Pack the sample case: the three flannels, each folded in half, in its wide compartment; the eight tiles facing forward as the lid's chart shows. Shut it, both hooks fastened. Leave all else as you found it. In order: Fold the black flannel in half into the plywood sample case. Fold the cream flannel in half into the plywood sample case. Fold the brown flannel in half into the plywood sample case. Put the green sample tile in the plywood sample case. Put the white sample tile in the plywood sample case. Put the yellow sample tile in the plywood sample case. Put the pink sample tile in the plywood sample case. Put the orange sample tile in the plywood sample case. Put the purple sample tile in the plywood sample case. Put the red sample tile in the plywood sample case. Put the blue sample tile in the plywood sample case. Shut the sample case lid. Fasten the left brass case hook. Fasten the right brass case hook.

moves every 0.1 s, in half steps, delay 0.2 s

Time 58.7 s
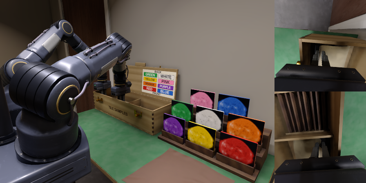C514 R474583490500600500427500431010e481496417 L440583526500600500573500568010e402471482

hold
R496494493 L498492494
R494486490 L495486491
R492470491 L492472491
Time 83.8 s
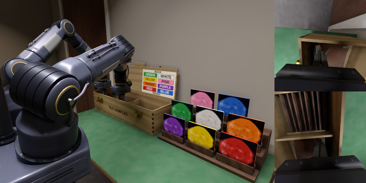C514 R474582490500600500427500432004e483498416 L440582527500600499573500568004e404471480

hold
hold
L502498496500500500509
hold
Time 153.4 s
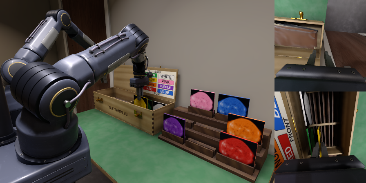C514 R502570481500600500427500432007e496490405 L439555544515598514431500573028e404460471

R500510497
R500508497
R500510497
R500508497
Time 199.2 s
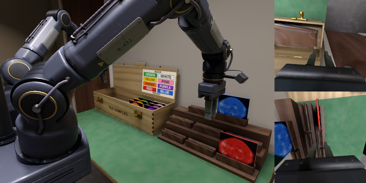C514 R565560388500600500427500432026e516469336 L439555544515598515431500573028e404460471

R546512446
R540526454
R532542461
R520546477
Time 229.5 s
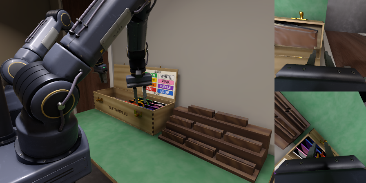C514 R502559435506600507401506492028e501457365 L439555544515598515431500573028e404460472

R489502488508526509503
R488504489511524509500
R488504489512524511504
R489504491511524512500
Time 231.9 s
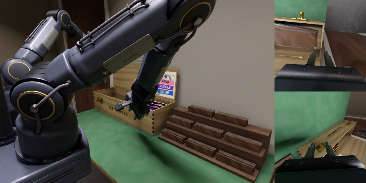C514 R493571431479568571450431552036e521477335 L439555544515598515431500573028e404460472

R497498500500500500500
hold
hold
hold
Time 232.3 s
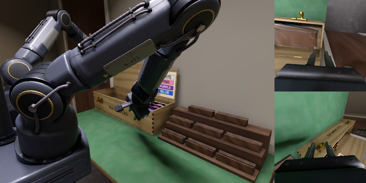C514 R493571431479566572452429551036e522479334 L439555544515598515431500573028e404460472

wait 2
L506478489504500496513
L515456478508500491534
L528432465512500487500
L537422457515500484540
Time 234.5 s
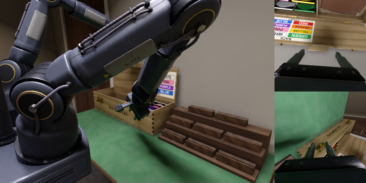C514 R493571431479566572452429552036e522479334 L498514509548575546431500572108e411443436

hold
hold
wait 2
L494500500
L493500501
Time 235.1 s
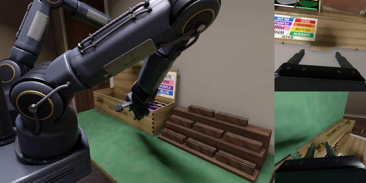C514 R493571431479566572452429552036e522479334 L501514509549574546431500572108e414444436

hold
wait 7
L500500500
L501504501
L501506504
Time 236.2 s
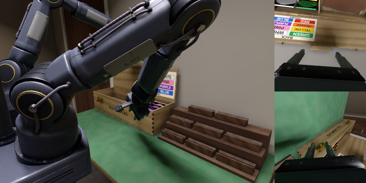C514 R493571431479566572452429552036e522479334 L500514509549574546431500572108e414444436

L502508506
L502508506
L504508504
L504508504
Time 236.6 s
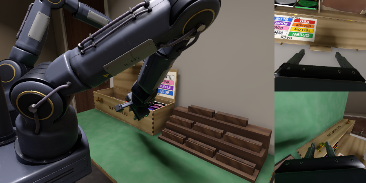C514 R493571431479566572452429552036e522479334 L501516510549574546431500572108e415445437

L504508504
L502508506
L501508504
L501508504
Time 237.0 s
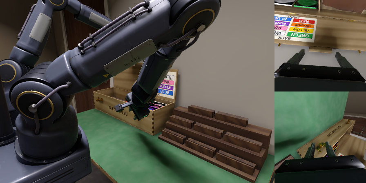C514 R493571431479566572452429552036e522479334 L503518511549574546431500572108e417446438

L503508503
L504508504
L504508504
L502508506
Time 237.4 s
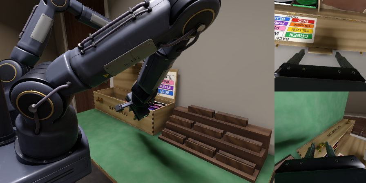C514 R493571431479566572452429552036e522479334 L503520512549574546431500572108e418447439

L502506506
L501504504
hold
hold
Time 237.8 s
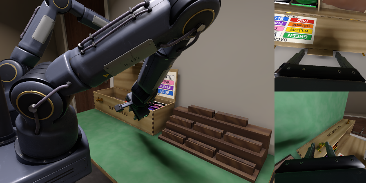C514 R493571431479566572452429552036e522479334 L505522513549574546431500572108e419448440

hold
L497498500500500500494
hold
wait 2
L497500497500500500494
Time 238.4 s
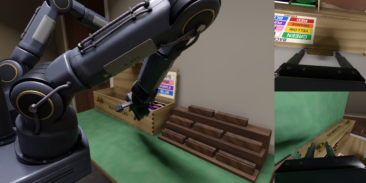C514 R493571431479566572452429552036e522479334 L505522513549574546431500572108e420449440

hold
L499498499500500500494
L497498500
L497498500500500500494
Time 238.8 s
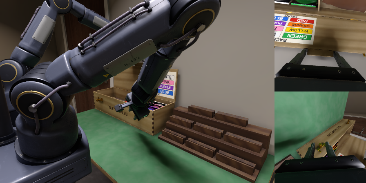C514 R493571431479566572452429552036e522479334 L505522513548574546431500572092e420449440

hold
hold
hold
L499498499500500500494
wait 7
L492498494
L485496486501500499500
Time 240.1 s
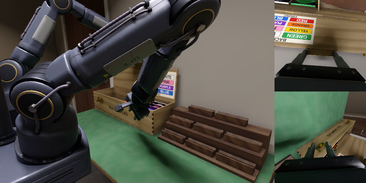C514 R493571431479566572452429552036e522479334 L505522513548574546431500572090e420449440

L477496480
L473496476500500500500
L472498474501500499500
L470500473
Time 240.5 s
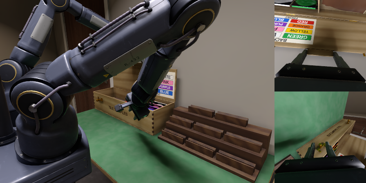C514 R493571431479566572452429552036e522479334 L502522511549573547431500573090e418447438

L470500473
L470502473500500500500
L472504474501498499500
L472504474
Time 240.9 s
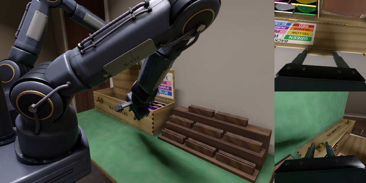C514 R493571431479566572452429552036e522479334 L497522506550572547432500573090e413444435

L472506474
L473506476500500500500
L473508476501498499500
L472510474501498499500
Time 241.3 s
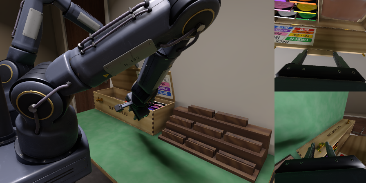C514 R493571431479566572452429552036e522479334 L491523501551571548432500573090e409441431

L473510476
L474510477501500499500
L481508482
L485506486
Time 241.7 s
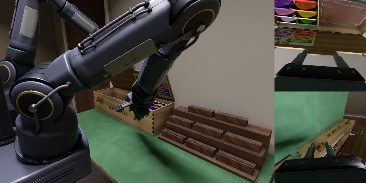C514 R493571431479566572452429552036e522479334 L486526496552570549432500573090e407439426

L491502492
hold
hold
hold
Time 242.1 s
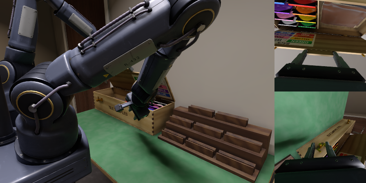C514 R493571431479566572452429552036e522479334 L484527494552570549432500573090e406439424

L492502494
L487506488501498499500
L481512482
L477516480501500499500
L476518479
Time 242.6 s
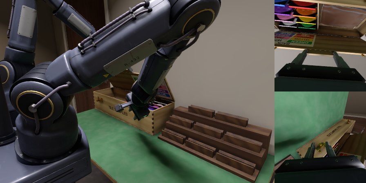C514 R493571431479566572452429552036e522479334 L483528493553569550431500573090e405439423

L476520479501498499500
L477522480
L477522480501498499500
L477524480
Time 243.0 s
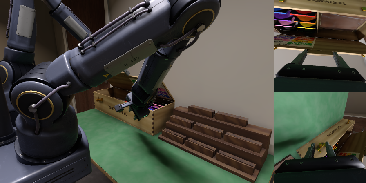C514 R493571431479566572452429552036e522479334 L478532488554568550432500573090e405438420

L478526482501500499500
L481526482501500499500
L481526482
L483528483501498499500
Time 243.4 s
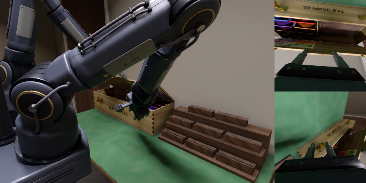C514 R493571431479566572452429552036e522479334 L474538485555567551432500573090e407439418

L483528483
L484530485501498499500
L484530485
L485532486501498499500
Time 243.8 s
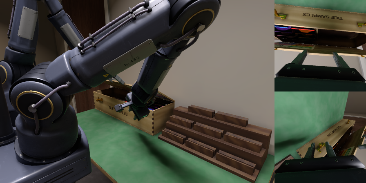C514 R493571431479566572452429552036e522479334 L471544482555566552432500573090e411440416

L487530488
L487530488501500499500
L488532489501500499500
L488534489
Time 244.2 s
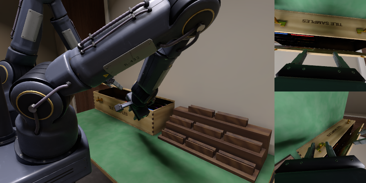C514 R493571431479566572452429552036e522479334 L469550480556564552431500573090e417443416

L489534491501498499500
L491534492
L491532492501498499500
L492526494
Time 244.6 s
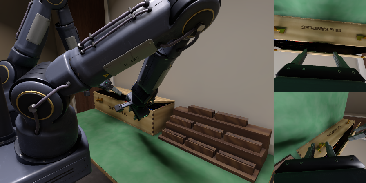C514 R493571431479566572452429552036e522479334 L467558478557563553432500573090e425448417

L493520495
hold
hold
hold
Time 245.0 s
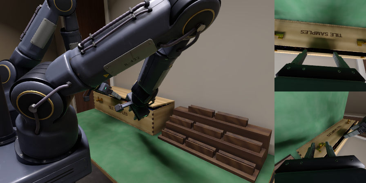C514 R493571431479566572452429552036e522479334 L467563477557562554432500573090e432453418

L497498497
L497500497
L497502497
L497504497500500500500
L497506497
L497508497
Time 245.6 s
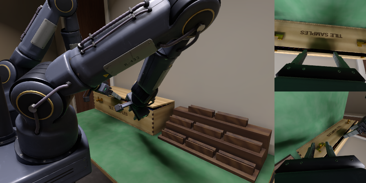C514 R493571431479566572452429552036e522479334 L466563477557562554431500573090e433454418

L497508497
L497508497500500500500
L497508497
L499508499
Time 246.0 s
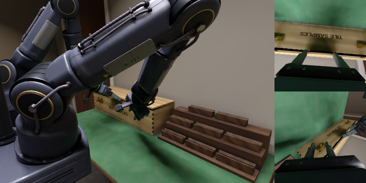C514 R493571431479566572452429552036e522479334 L466565477557562554432500573090e435455419

L499508499
L499508499500498500500
L499506499
L497498500500500500500
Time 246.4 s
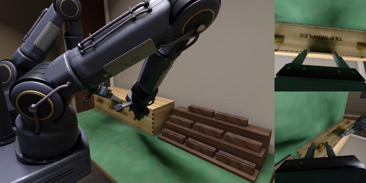C514 R493571431479566572452429552036e522479334 L466567477558562554432500573090e437457419

hold
hold
hold
hold
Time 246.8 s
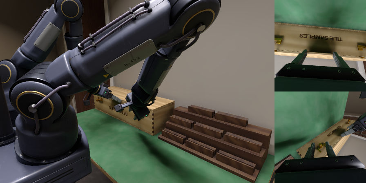C514 R493571431479566572452429552036e522479334 L466567477558561554431500573090e438458419

hold
L499498499
hold
hold
hold
hold
L499498499500500500520
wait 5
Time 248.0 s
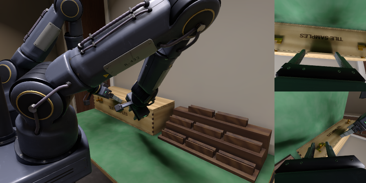C514 R493571431479566572452429552036e522479334 L466567477558561554432500573109e438457419

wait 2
L489492494
L481486488499500501500
L474478480497500503500
L471478480496500504495
L474486489494500505500
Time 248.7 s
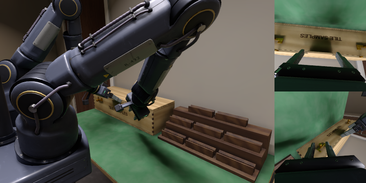C514 R493571431479566572452429552036e522479334 L465566476557562554431500573110e436456418

L472494501490500504494
L463500522481502503500
L450504537473502500500
L441504548468502497494
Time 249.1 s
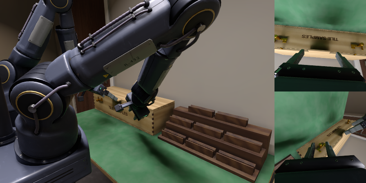C514 R493571431479566572452429551036e522479334 L460563473555566551432501573110e428450419

L438502550466504495500e365482628
L442500549469504495494e364492602
L448500544472504496500e382502575
L454500538475504496494
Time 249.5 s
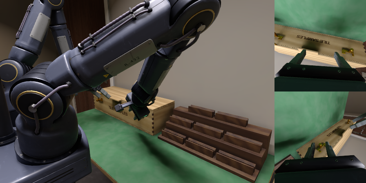C514 R493571431479566572452429552036e522479334 L448564483558575533433519572092e400444449

L457500536475504496500
L460500536475504496494
L460504536472504496500
L463510533471506494494
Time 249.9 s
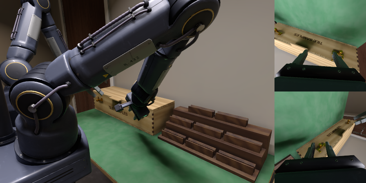C514 R493571431479566572452429552036e522479334 L440564491560577520436532569086e387445457

L465516533469508493500
L470520535468510491494
L474524537469510490500
L477528537469510490494
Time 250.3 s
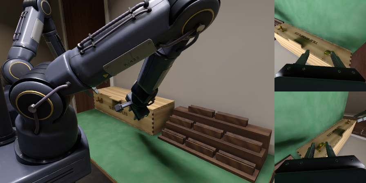C514 R493571431479566572452429552036e522479334 L433565499564577502440549563074e386450464

L482530534472510490500
L489524526479508492494
L493516517486504494500
L497506505493502495494
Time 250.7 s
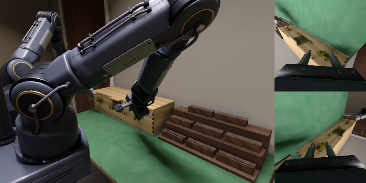C514 R493571431480566572452429552036e522479334 L428571506568570481448565555062e390462477

hold
L500498497500500500494
hold
L499498499500500500494
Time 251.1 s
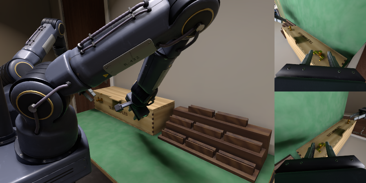C514 R493571431479566572452429552036e522479334 L427573509570567475451571552044e391468482

hold
hold
hold
hold
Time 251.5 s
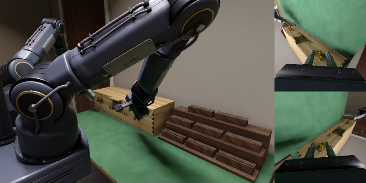C514 R493571431479566572452429552036e522479334 L427573509570567475451571551038e391468482

hold
L506502500500500500497
L513506502
L518512502
L520516501
L520516498
L520516496
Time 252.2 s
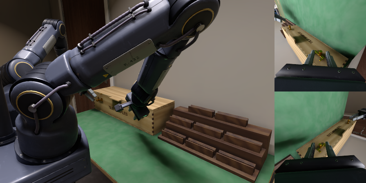C514 R493571431479566572452429552036e522479334 L429575509570567474451571551038e392469483

L516514494
L510510494500500500497
L504504496
hold
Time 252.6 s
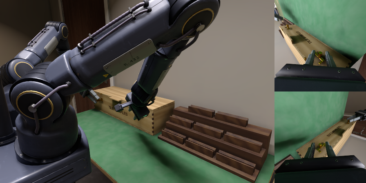C514 R493571431479566572452429552036e522479334 L433578509570567474451571551035e395472484

hold
hold
hold
L500498497
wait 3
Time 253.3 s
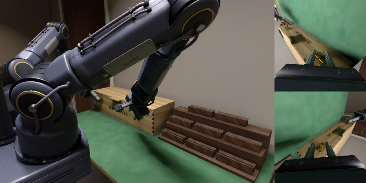C514 R493571431479566572452429552036e522479334 L434579509570567474451571551032e395472484

L499498499501500499496
hold
hold
hold
L500498497500500500496
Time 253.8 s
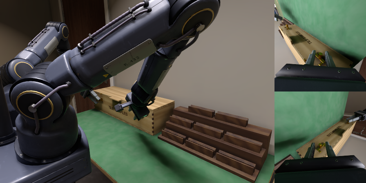C514 R493571431479566572452429552036e522479334 L434579508570567475452571552032e395472484

hold
L499498499500500500496
hold
L499500499500500500496
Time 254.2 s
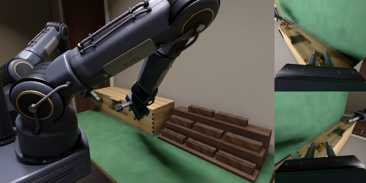C514 R493571431479566572452429552036e522479334 L434579508570567475452571552020e395472484

hold
L499498499500500500496
L499498499
hold
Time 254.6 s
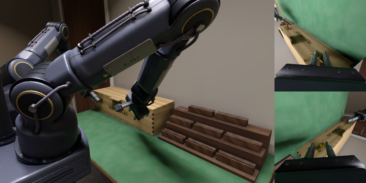C514 R493571431479566572452429552036e522479334 L434579508570567475452571552016e395472484

hold
L499496499504500504496
L499494499511500509500
L497494500515500514500
L497492500517500517500
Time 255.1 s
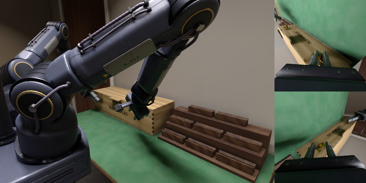C514 R493571431479567572452429552036e522479334 L434579508569568476450569553015e395472484

L497492500519500518500
L497492500522500518500
L497492500522500518500
L499492499519500518500
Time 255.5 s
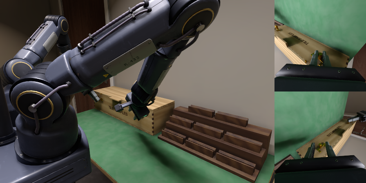C514 R493571431479566572452429552036e522479334 L434578509560579486442555561015e398465478

L499492499519500518500
L499492499519502518500
L499490499520502517500
L500490497520500517500
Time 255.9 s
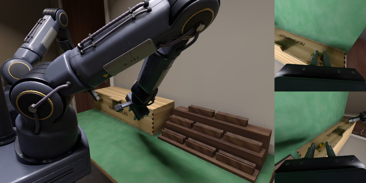C514 R493571431479567572452429552036e522479334 L433577509548588498436537567015e401459471

L500492497522500518500
L500492497519500518500
L500494497515502514500
L500494497509502510500
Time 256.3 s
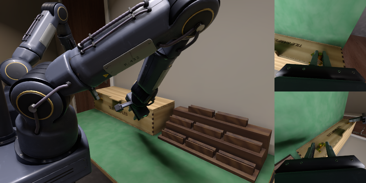C514 R493571431479566572452429552036e522479334 L433576509536593512432517571015e404454464

hold
hold
hold
L500498497505500503500
